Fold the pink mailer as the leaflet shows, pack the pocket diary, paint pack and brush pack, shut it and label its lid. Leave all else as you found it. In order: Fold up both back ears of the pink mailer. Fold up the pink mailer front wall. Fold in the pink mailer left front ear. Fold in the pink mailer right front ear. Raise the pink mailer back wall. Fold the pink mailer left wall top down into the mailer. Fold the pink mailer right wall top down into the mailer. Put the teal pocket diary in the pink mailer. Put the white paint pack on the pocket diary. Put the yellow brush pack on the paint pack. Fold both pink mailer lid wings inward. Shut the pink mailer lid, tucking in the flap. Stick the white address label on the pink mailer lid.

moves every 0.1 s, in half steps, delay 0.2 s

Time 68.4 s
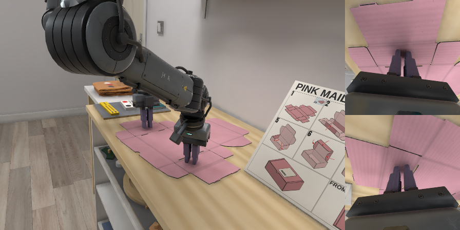C520 R522600419508598520407500538013e475508337 L483600480508598481592500539013e403507487

R489508469498510502500 L519506486498510498500
R492508477 L513504489498506498500
R495506488
R500498496 L502496496
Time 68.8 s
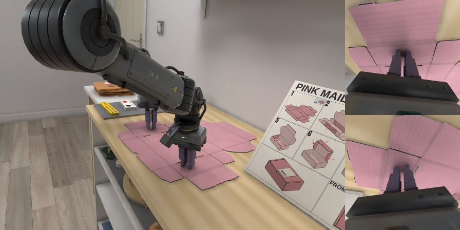C520 R519600412510598519412500547013e471506333 L487600478506598480596500529013e408508488

R504486500 L500486498
R508468503 L500474502
R508458497500502500540 L505464508502500500500
R520464482502504498540 L514466523506502503500e515504493
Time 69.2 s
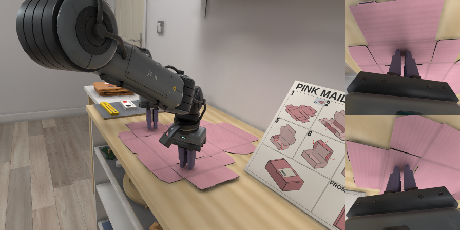C520 R519599411510598518412500548013e470506332 L488599477506598480596500528013e408509488

R535478465504508496540 L527474538512502505500
R550488452507516493540 L539482556517504508500
R557494447509520491540 L542488570519504510500
R561498439509522491540 L540490570519504510500
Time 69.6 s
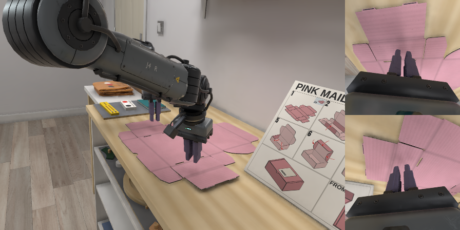C520 R524592407512597519414500551013e467505330 L491592482504599484596500527013e411509487

R568500432511522491540 L537492559517504510500
R570500428511522489538 L530494549513504507500
R570500428509522489500 L523496536512502505500
R570500430509522491500 L510498521
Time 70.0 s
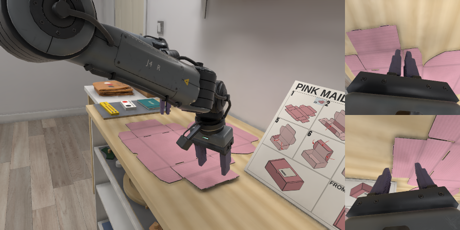C520 R537591394522595524423502564066e465502325 L499590496497600498597503524013e423509493

R570500430511522491500
R570500432511522489500
R566500433509520489500 L500500500
R563502439509522491500
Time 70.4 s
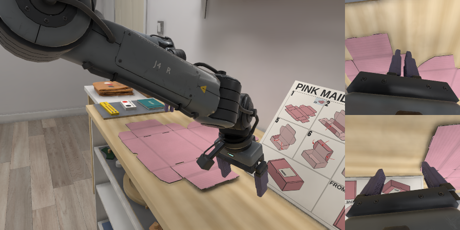C520 R553590378533591526435502576089e466501322 L503589501495600503597504524013e428508495

R565506443509522491500
R571512448507514493500
R577518448
R576520454
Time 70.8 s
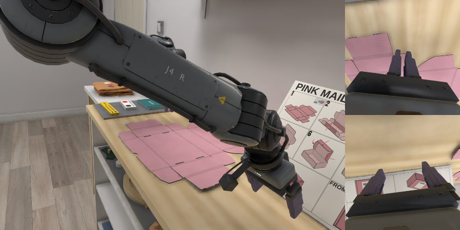C520 R568591364544586526449500586089e470501322 L503589501495600504597504524013e428508495

R563520467
R536514483
hold
R498502498
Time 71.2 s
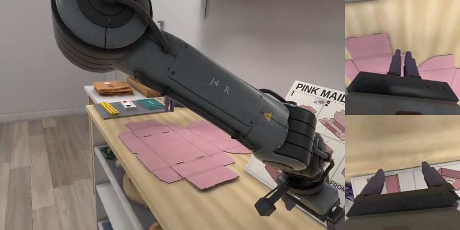C520 R583595355546585526450500587089e484502323 L503589501495600504597504524013e428508495

hold
hold
hold
R502500502
R506500503
